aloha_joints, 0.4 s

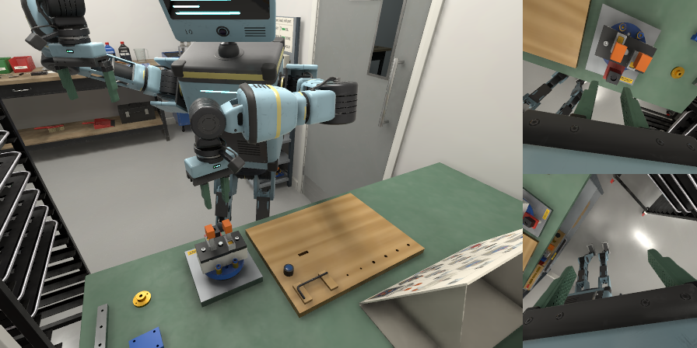R joints 138 47 -84 98 117 -115 58, 410 -258 409, 0 0 -100, 0 -100 0, 110. L joints 118 22 -96 86 -79 90 -72, 510 86 200, 0 1 -100, 70 -71 0, 36. Torso joints 481. Base. Camera 1008 296 603, -83 -16 -53, -19 98 0
[2.054, 0.380, -1.670, 1.498, -1.382, 1.568, -1.259, 0.32, 2.402, 0.821, -1.464, 1.708, 2.049, -2.002, 1.014, 1.00, 0.481, 0.000, 0.000, 0.000]

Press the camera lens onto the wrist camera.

[2.049, 0.507, -1.692, 1.524, -1.395, 1.568, -1.086, 0.32, 2.403, 0.821, -1.463, 1.707, 2.050, -2.003, 1.014, 1.00, 0.481, 0.000, 0.000, 0.000]
